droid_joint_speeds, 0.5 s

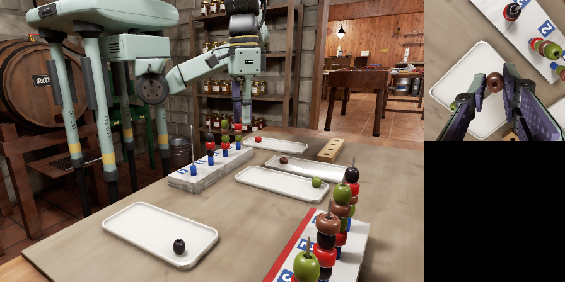R joints -42 109 72 107 67 100 66, 653 -120 166, 1 0 -100, -69 72 -1, 21. Torso joints 607. Base. Camera 942 -661 291, -55 78 -29, 82 57 -3

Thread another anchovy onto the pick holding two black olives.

[0.05, 0.11, -0.16, 0.23, -0.21, -0.02, -0.35, 0.85, 0.000, 0.000, 0.000, 0.000]
